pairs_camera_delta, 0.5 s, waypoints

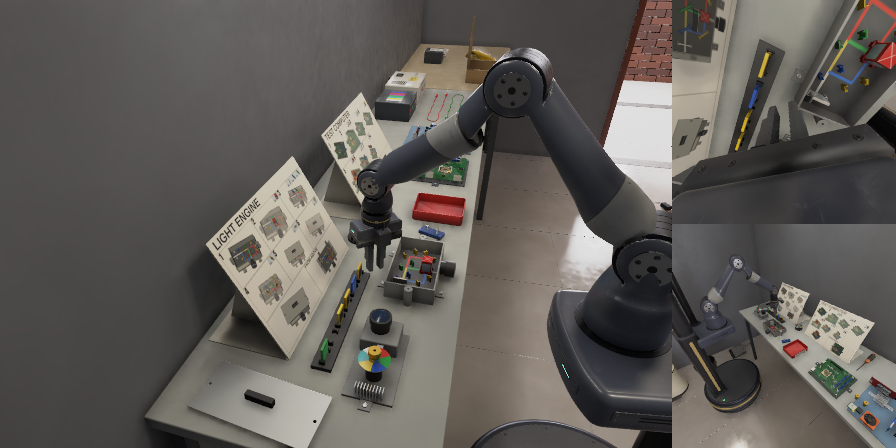R 92 94 1130, 2 85 53, 92 -22 32, 16. Base. Camera 771, -2 -85 -53

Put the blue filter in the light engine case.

position x=-45 y=+3 z=+0 rotation rx=+0.7 ry=+30.4 rz=+19.6 grip=+5 | base forward=+0 left=+0 turn_left=+0.0
